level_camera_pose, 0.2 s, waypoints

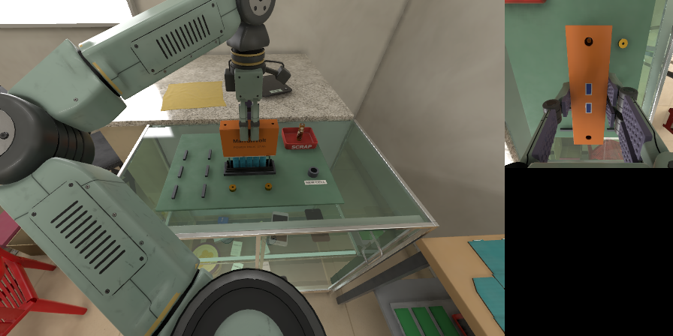R -8 272 397, 0 100 0, 4 0 -100, 39. Base. Head -3 47. Camera 433, 0 73 69, 100 0 0
R498568349500600500504500400039 B500500500 E500500

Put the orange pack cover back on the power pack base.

R498569349500600500504500400035 E500499
